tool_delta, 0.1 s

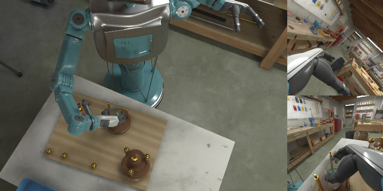R -120 1294 503, 22 73 65, 95 0 -32, 47, tips 16 11 124, 24 72 125, 7 73 125. L 410 937 720, 37 15 -92, -89 -23 -40, 96, tips 15 12 123, 21 -106 124, 4 -106 125. Camera 1437, 0 91 42, 100 0 0

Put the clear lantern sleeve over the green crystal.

R499501502500500500485t501521497i499490498m500489497
